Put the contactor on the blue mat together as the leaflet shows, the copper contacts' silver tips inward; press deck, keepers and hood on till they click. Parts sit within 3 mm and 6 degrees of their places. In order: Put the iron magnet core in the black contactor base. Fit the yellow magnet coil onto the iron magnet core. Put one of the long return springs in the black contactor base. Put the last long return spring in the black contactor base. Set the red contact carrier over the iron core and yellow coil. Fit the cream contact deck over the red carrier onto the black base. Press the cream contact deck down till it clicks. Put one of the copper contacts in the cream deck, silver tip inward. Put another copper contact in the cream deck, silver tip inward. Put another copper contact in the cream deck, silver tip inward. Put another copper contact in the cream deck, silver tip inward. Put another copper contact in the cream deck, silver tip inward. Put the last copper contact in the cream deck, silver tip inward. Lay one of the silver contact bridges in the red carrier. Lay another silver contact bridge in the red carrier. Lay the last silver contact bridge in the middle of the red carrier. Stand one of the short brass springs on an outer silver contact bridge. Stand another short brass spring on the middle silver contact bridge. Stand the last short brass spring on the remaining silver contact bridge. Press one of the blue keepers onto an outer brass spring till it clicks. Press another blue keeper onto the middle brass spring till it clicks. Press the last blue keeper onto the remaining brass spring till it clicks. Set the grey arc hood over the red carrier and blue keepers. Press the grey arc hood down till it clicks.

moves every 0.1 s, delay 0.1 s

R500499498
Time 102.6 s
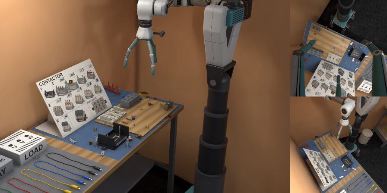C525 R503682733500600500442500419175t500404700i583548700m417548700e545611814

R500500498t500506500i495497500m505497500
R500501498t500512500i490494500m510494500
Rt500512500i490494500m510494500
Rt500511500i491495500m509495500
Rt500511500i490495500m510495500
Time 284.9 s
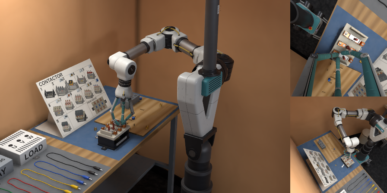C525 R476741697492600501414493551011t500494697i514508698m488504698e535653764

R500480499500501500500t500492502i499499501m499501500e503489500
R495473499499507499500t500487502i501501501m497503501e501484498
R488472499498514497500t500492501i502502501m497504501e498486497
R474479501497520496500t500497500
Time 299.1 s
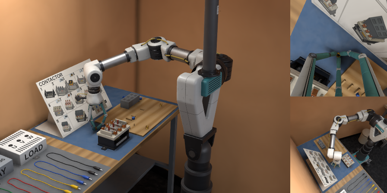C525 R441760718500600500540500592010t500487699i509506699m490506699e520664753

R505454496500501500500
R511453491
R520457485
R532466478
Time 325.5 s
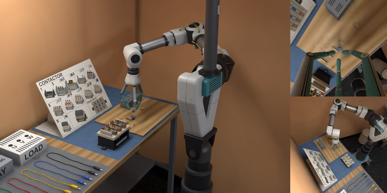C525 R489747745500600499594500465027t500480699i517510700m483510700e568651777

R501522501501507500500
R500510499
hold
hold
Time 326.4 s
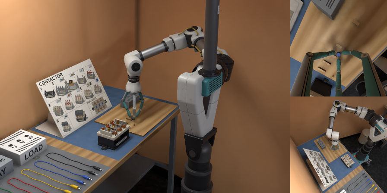C525 R489758746500600500591500458027t500480699i517510700m483510700e567657777

hold
hold
hold
R500499499t500504500i495497500m504497500
hold
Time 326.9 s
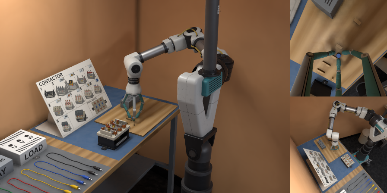C525 R489760746500600500591500458027t500480699i517510700m483510700e567658777

Rt500504500i495497500m504497500
Rt500504500i495497500m505498500
Rt500504500i495497500m504498500
Rt500504500i495497500m505498500
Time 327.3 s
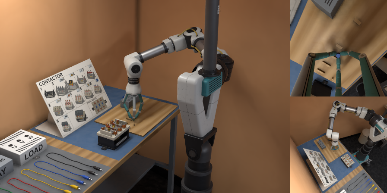C525 R489760746500600500591500458014t500486699i511506700m488507700e567658777

Rt500502499i496498498m504498498
Rt500506498i490495496m509495496
Rt500510496i485492493m514492493
Rm514492494
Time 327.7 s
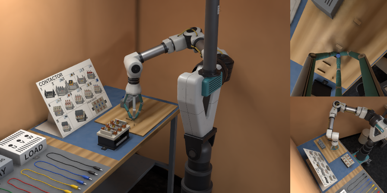C525 R489760746500600500591500458011t500487699i510505700m489506699e567658777

hold
Rm513492495
hold
hold
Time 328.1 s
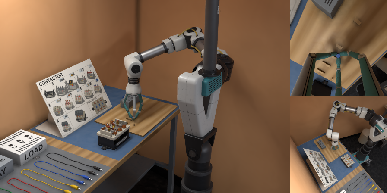C525 R489760746500600500591500458011t500487699i509505699m490506699e567658777

R500489497
R498479493
R493470481500499500500
R488467467e481483494
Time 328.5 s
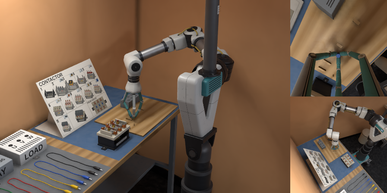C525 R489756745500600500591500458011t500487699i509505699m490506699e567657777

R481466452
R477466443
R475466437500499500500
R475466436
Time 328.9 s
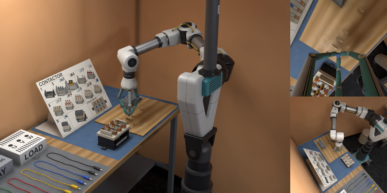C525 R482743727500600500591500459011t500487699i509505699m490506699e554649773

R477467438
R478470442500499500500e458482476
R481477449e463486477
R484486458e470489480
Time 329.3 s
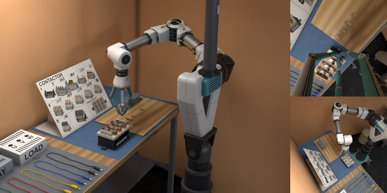C525 R475734709500600501592500460011t500487699i509505699m490506699e542645766

R489499471499499500500
R494509482
R498511491
hold
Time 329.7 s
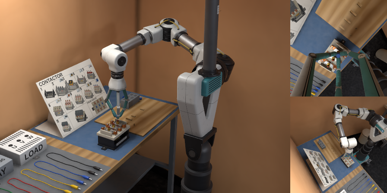C525 R471734699500600500592500461011t500487699i509505699m490506699e533642760

hold
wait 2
R501499499
R502500499
R502501499501500500500
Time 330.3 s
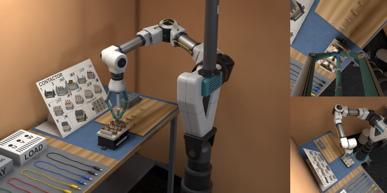C525 R471735699500600500592500461011t500487699i509505699m490506699e533643760

R501503499
R500504498
R500504498
R500503498
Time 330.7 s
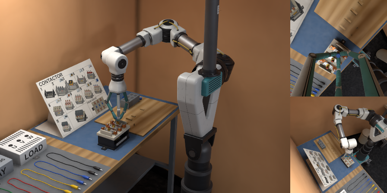C525 R472736699500600500592500461011t500487699i509505699m490506699e532644760

R500503499
hold
hold
hold
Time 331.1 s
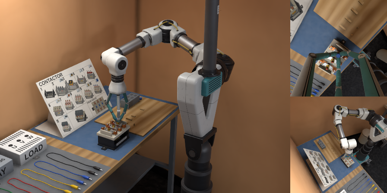C525 R472738699500600500592500461011t500488699i509505699m490506699e532644760

Rt500512496i483489492m517491493
R501500498t500520492i473483486m527485487
R501502498t500525489i468481482m532481483
R501504498i467481482m532481483
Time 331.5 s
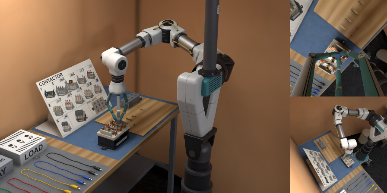C525 R472738699500600500592500461009t500488698i509505699m490506699e532645760

R500505499
R500507499m532480482
R500508499
R501508499
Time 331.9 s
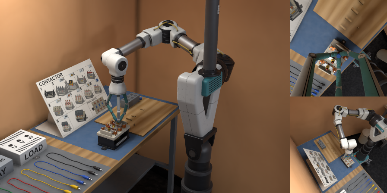C525 R472739699500600500592500461009t500489697i509505699m490506699e532645760

R501507499
hold
R500503499
R500499499
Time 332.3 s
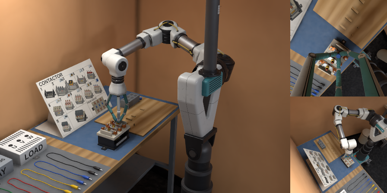C525 R472739699500600500592500461009t500489698i509505699m491506698e532645760

R500497499
R501496499
hold
hold
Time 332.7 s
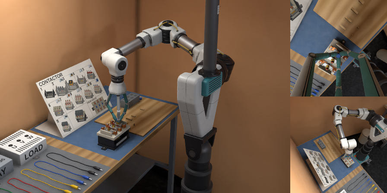C525 R472738699500600500592500461009t500489698i509505699m491506698e532645760

hold
hold
hold
Rt500512496i482490492m517490493
Rt500499500i500500501m500500501
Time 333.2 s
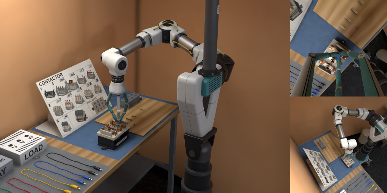C525 R472738699500600500592500461009t500488698i509505699m490506699e532645760

Ri501500500m499500500
Rt500499500i501501500m499501500
Rt500499500i501501499m499501499
hold
hold
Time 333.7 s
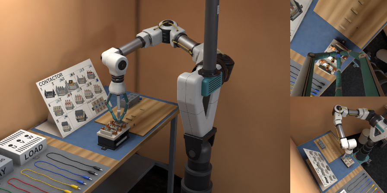C525 R472738699500600500592500461015t500485698i512506699m488507699e532645760

hold
R500494499t500498500i502501500m498501500
R500484500
R502478507500499500500t500498500i505503500m497502500
R506479519t500498500m497501500
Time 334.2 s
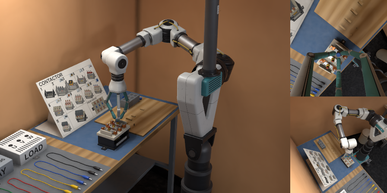C525 R472735699500600500592500461019t500483698i513507699m486508699e533644760

R510487536500499500500t500498501m497501501
R514496553500499500500t500498501
R518504565500498500500
R520508572e553510525
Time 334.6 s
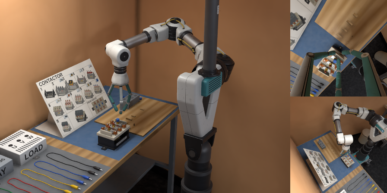C525 R475731713500600500593500463026t500481699i517510699m483510700e541643766

R520510574e551510521
R520510575501499500500
R520510575501498500500
R520511575
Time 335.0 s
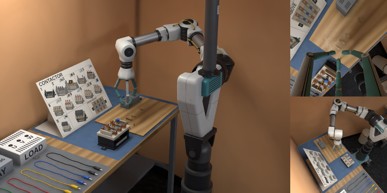C525 R481735738500600500593500464026t500481699i517510699m483510700e559646774

R520510575501498500500
R520510575e536510507
R520510575
R520509575501499500500
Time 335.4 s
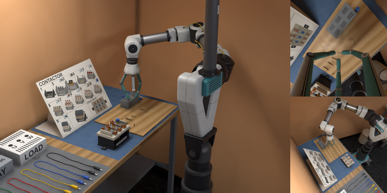C525 R488739764500600500594500466026t500481699i517510699m483510700e573651778

R520510574501498500500
R520509574
R519510570501498500500
R517509563
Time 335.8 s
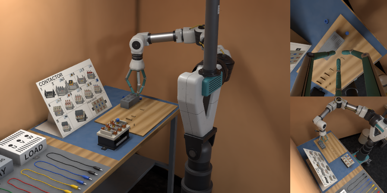C525 R494743790500600500595500468026t500481699i517510699m483510700e581654779

R513511549501499500500
R509514533501499500500
R505513518
R503509507501499500500
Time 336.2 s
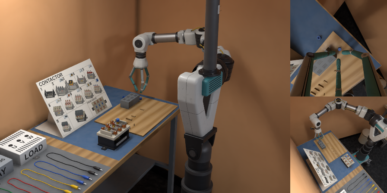C525 R498747807500600499595500469026t500481699i517510699m483510700e582658779

Re498499500
hold
hold
hold
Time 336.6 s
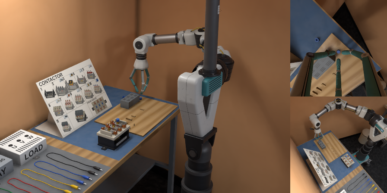C525 R499749808500600500595500470026t500481699i517510699m483510700e582658779

hold
R500505498
R501512498
R501519498
R501520498
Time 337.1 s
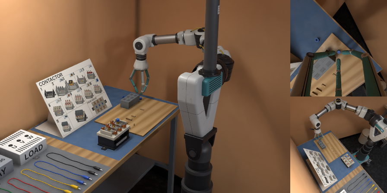C525 R499751808500600500595500470026t500481699i517510699m483510700e581658779

R500518498
R500515498
R500510498
R500506499
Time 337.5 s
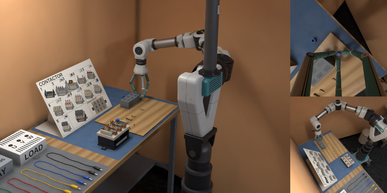C525 R499758808500600500595500470026t500481699i517510699m483510700e580661779

R501503499
hold
hold
Rt500502501i499499501m503499500
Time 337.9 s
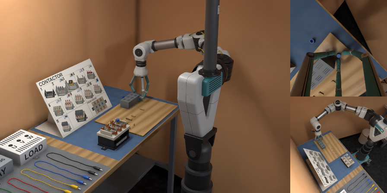C525 R499760808500600500595500470026t500481699i517510699m483510700e580662779

Rt500504501i497498501m505498500
R500498498t500505500i496498500m505497500
Rt500506500i495497500m505497500
Rt500506500i495497500m505497500
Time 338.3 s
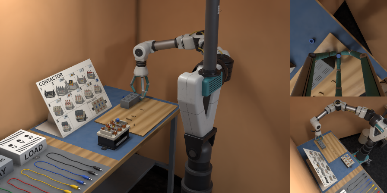C525 R499760808500600500595500470017t500485700i514508700m488507700e580662779

Rt500506500i495498500m505497500
Rt500503499i497498499m503498499
Rt500507497i491495496m508495496
Rt500511495i486492493m514492493
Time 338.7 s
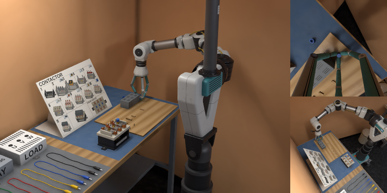C525 R499759808500600500595500470012t500488700i512507700m489506700e580662779

Ri485491493m515491493
Rt500511496
hold
Ri486492494
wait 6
R500485498
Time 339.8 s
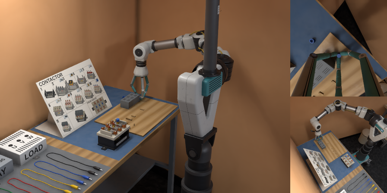C525 R499760808500600500595500470010t500489699i511506699m490506699e580662779

R500472498
R499460494
R498459488
R492464472
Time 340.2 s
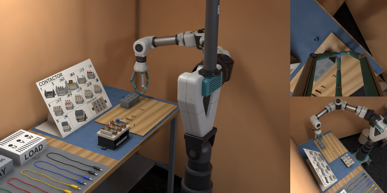C525 R498749807500600500595500470010t500489699i511506699m490506699e582658779

R487471454
R482479436500499500500e495489499
R480484426e488488499
R478487421
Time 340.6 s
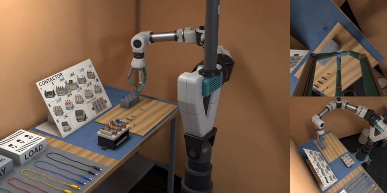C525 R494742792499600501595501470010t500489699i511506699m490506699e582655779

R478488420
R478488420
R478488419499499500500
R478488419e463489492
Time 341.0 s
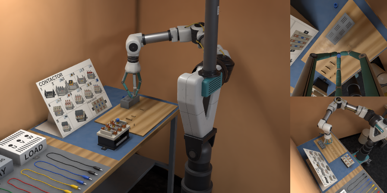C525 R487738765499600501596501471010t500489699i511506699m490506699e575651778

R478488419
R478488419
R478488419500499500500
R478488419
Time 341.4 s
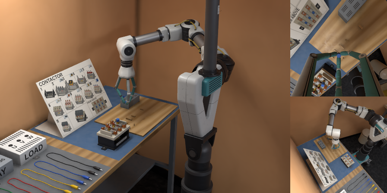C525 R479734738499600501596501471010t500489699i511506699m490506699e561647774

R478488420e447489476
R478488420499499500500e447488472
R479490422
R481495430
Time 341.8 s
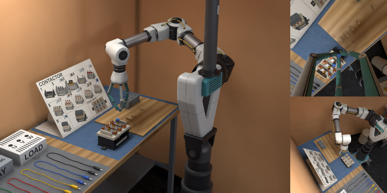C525 R471730708500600501596500473010t500489699i511506699m490506699e538642763

R484500442
R490509459
R494516475500499500500
R498515488
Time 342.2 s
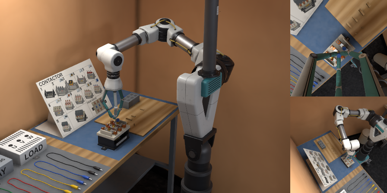C525 R467732692500600501596500473010t500489699i511506699m490506699e528641756

hold
R500502498499500501500
hold
hold
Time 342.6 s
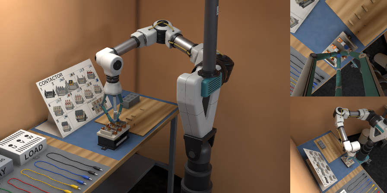C525 R466735691500600500596500473010t500489699i511506699m490506699e525644755

hold
hold
R500501499
R500503499
R500505499501500499500
